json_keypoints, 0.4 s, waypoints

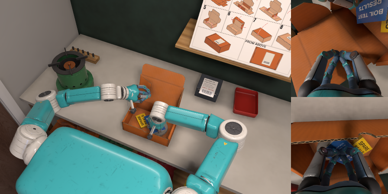R 426 -43 904, 24 13 -96, 68 69 26, 3, tips 0 -7 119, 8 0 120, 0 9 121, -8 0 120. L 516 39 1002, 62 -61 -49, -64 -3 -77, 4, tips 0 9 123, 9 0 123, 0 -8 123, -9 0 123. Base. Camera -163 -227 1945, 56 23 -80, 39 -92 1
{"right": {"points": [397.8, -59.1, 1019.9, 418.8, -51.0, 901.4, 434.1, -35.5, 907.4], "thumb": [0.0, -6.7, 118.9], "index": [7.5, 0.0, 119.7], "middle": [0.0, 9.3, 121.2], "ring": [-8.3, 0.0, 120.5]}, "left": {"points": [441.4, 111.5, 1060.7, 508.7, 38.1, 992.7, 524.0, 39.0, 1011.1], "thumb": [0.0, 9.0, 123.2], "index": [9.3, 0.0, 123.2], "middle": [0.0, -8.3, 122.9], "ring": [-8.6, 0.0, 122.6]}, "base": [0.0, 0.0, 0.000]}

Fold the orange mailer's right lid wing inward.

{"right": {"points": [398.8, -59.6, 1009.3, 417.6, -53.2, 890.3, 435.0, -35.8, 896.7], "thumb": [0.0, -11.2, 121.7], "index": [8.4, 0.0, 120.7], "middle": [0.0, 8.4, 121.0], "ring": [-7.4, 0.0, 120.5]}, "left": {"points": [431.9, 129.7, 1059.1, 491.6, 50.4, 990.6, 507.2, 50.2, 1008.6], "index": [9.0, 0.0, 122.7], "middle": [0.0, -8.4, 123.5], "ring": [-8.6, 0.0, 123.6]}, "base": [0.1, 0.0, 0.000]}
